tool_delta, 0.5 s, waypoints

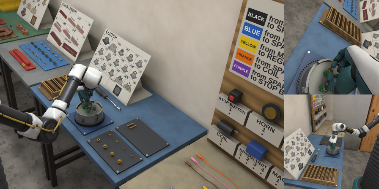R -221 902 1198, 4 100 -7, -49 8 87, 3, tips 18 33 106, 18 61 107, 6 43 74, -10 40 66, -22 39 59. Base. Camera 1852, 4 57 82, 100 -7 0

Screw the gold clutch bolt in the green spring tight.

R501502499499495419497t500503499i501495499m500500499r500500499l501500500 B500500500
